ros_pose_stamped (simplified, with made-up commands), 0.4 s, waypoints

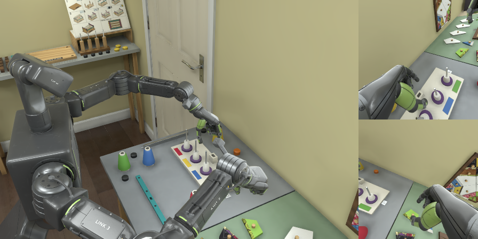R 594 -237 195, -4 31 -95, 99 13 1, 23, tips 15 20 124, 15 73 125, 7 43 74, -10 40 66, -22 39 59. L 597 96 142, -11 -27 -96, -94 35 1, 33, tips 15 -14 124, 15 -80 126, 6 -44 74, -10 -40 66, -22 -39 59. Base. Camera 196 -945 978, 22 81 -55, 96 -28 -3
right_pose: {position: {x: 0.5941, y: -0.2368, z: 0.1947}, orientation: {x: -0.650, y: -0.744, z: -0.104, w: 0.116}}
right_gripper: {position: 0.0233}
right_thumb: {thumb_x: 0.0149, thumb_y: 0.0199, thumb_z: 0.1242}
right_index: {index_x: 0.0151, index_y: 0.0731, index_z: 0.1249}
right_middle: {middle_x: 0.0066, middle_y: 0.0433, middle_z: 0.0739}
right_ring: {ring_x: -0.0099, ring_y: 0.0400, ring_z: 0.0658}
right_little: {little_x: -0.0216, little_y: 0.0388, little_z: 0.0593}
left_pose: {position: {x: 0.5972, y: 0.0957, z: 0.1423}, orientation: {x: 0.563, y: -0.814, z: 0.079, w: 0.122}}
left_gripper: {position: 0.0331}
left_thumb: {thumb_x: 0.0154, thumb_y: -0.0138, thumb_z: 0.1244}
left_index: {index_x: 0.0153, index_y: -0.0801, index_z: 0.1257}
left_middle: {middle_x: 0.0064, middle_y: -0.0437, middle_z: 0.0743}
left_ring: {ring_x: -0.0103, ring_y: -0.0398, ring_z: 0.0661}
left_little: {little_x: -0.0216, little_y: -0.0392, little_z: 0.0595}
base: {forward: 0.0000, left: 0.0000, turn_left: 0.000}

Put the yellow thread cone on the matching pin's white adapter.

right_pose: {position: {x: 0.5947, y: -0.2359, z: 0.1946}, orientation: {x: -0.650, y: -0.744, z: -0.104, w: 0.115}}
right_gripper: {position: 0.0238}
right_thumb: {thumb_x: 0.0155, thumb_y: 0.0198, thumb_z: 0.1242}
right_middle: {middle_x: 0.0066, middle_y: 0.0433, middle_z: 0.0736}
right_ring: {ring_x: -0.0099, ring_y: 0.0399, ring_z: 0.0658}
right_little: {little_x: -0.0209, little_y: 0.0395, little_z: 0.0599}
left_pose: {position: {x: 0.6772, y: 0.2155, z: 0.1231}, orientation: {x: 0.745, y: -0.651, z: 0.105, w: 0.096}}
left_gripper: {position: 0.0329}
left_thumb: {thumb_x: 0.0154, thumb_y: -0.0139, thumb_z: 0.1244}
left_index: {index_x: 0.0154, index_y: -0.0805, index_z: 0.1255}
left_middle: {middle_x: 0.0065, middle_y: -0.0438, middle_z: 0.0735}
left_ring: {ring_x: -0.0103, ring_y: -0.0405, ring_z: 0.0653}
left_little: {little_x: -0.0215, little_y: -0.0395, little_z: 0.0588}
base: {forward: 0.0001, left: 0.0001, turn_left: 0.000}
